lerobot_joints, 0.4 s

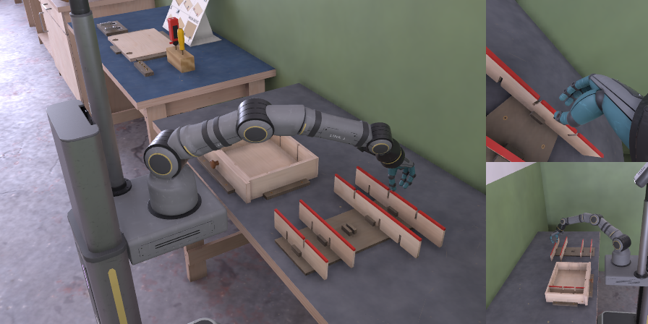R joints 44 57 24 55 1 39 -37, 621 -274 956, 1 -1 -100, 100 0 1, 21, tips 12 22 104, 20 56 105, 5 56 105. Torso joints 573. Base. Camera -289 -1119 1778, 38 76 -53, 88 -47 -4
{"j1.pos": 43.9, "j2.pos": 57.1, "j3.pos": 24.1, "j4.pos": 54.8, "j5.pos": 1.0, "j6.pos": 38.8, "j7.pos": -36.7, "grip.pos": 26, "thumb_x.pos": 12.5, "thumb_y.pos": 22.5, "thumb_z.pos": 104.0, "index_x.pos": 20.4, "index_y.pos": 56.0, "index_z.pos": 105.3, "middle_x.pos": 5.2, "middle_y.pos": 56.3, "middle_z.pos": 104.9, "t1.pos": 573.2, "forward.pos": 0.0, "left.pos": 0.0, "turn_left.pos": 0.0}

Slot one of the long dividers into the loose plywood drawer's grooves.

{"j1.pos": 43.5, "j2.pos": 59.9, "j3.pos": 23.8, "j4.pos": 55.0, "j5.pos": 0.7, "j6.pos": 36.3, "j7.pos": -37.3, "grip.pos": 18, "thumb_x.pos": 12.5, "thumb_y.pos": 26.5, "thumb_z.pos": 104.0, "index_x.pos": 20.4, "index_y.pos": 51.0, "index_z.pos": 105.3, "middle_x.pos": 5.2, "middle_y.pos": 52.3, "middle_z.pos": 104.9, "t1.pos": 573.1, "forward.pos": 0.1, "left.pos": 0.1, "turn_left.pos": 0.0}
